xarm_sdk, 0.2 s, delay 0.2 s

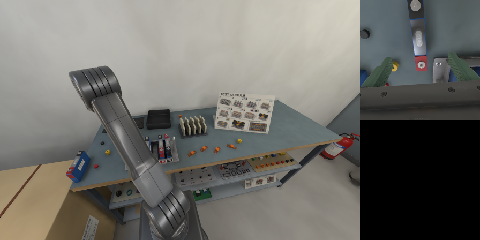R 581 277 136, 0 0 -100, 6 -100 -1, 96. Base. Head -11 38. Camera -82 -15 684, 77 -15 -62, -19 -98 0
arm.set_servo_cartesian([580.9, 277.1, 135.8, -179.7, 0.3, 3.5])
arm.set_gripper_position(740)
base.move(0.0, 0.0, 0.0)
head.move(-11.0, 37.9)

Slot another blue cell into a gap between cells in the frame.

arm.set_servo_cartesian([593.8, 275.9, 131.7, -179.7, -0.2, 3.5])
base.move(0.0, -0.2, 0.0)
